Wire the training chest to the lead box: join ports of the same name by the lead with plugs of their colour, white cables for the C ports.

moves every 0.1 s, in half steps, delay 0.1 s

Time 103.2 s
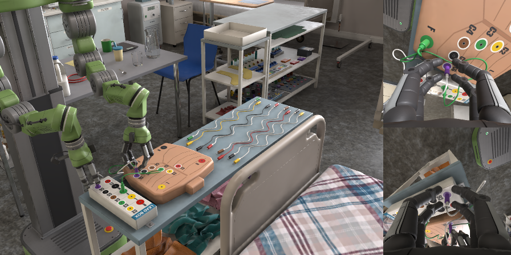C528 R408692517516598506463500593017t518483647i518516647m482516647r482483647e339651560 L445691537494599484595501469017t518517647i518484646m482483646r482517647e407641612

hold
hold
L500496507
L503496510
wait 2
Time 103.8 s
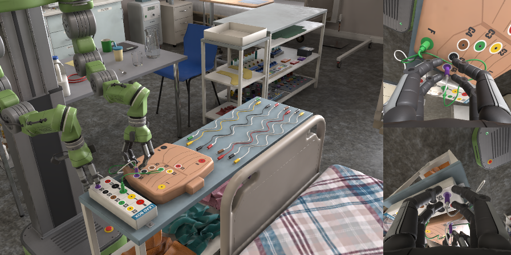C528 R408692517516598506463500593017t518483647i518516647m482516647r482483647e339651560 L445691539494598484595501469017t518517647i518484646m482483646r482517647e407641613

L500498503
hold
Lt500503500i500497500m500509500r500491500
Lm500518492r500482492
Lm500518492r500482492
Lm500518491r500482491
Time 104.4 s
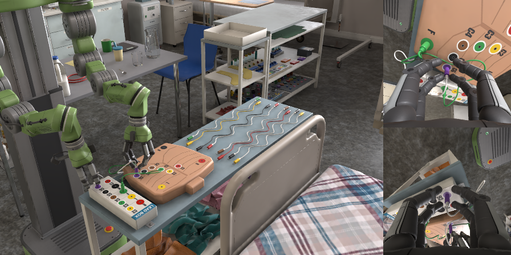C528 R408693517516598506463500593017t518483647i518516647m482516647r482483647e339651560 L445690539494599484595501469021t518519647i518482646m482490645r482510646e407641613

L498496501m500517491r500483491
hold
Lr500483491
hold
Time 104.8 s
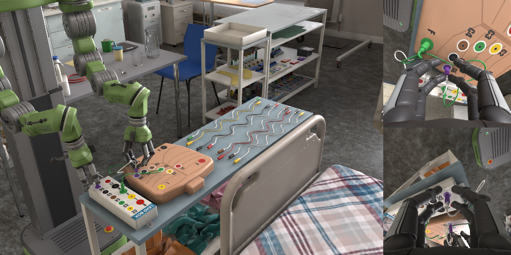C528 R408693517516598506463500593017t518483647i518516647m482516647r482483647e339651560 L445691539494599484595501469023t518520647i518481646m482491644r482509644e407641613

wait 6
L497498500499500498500
L498502497
L496508498
L497512502
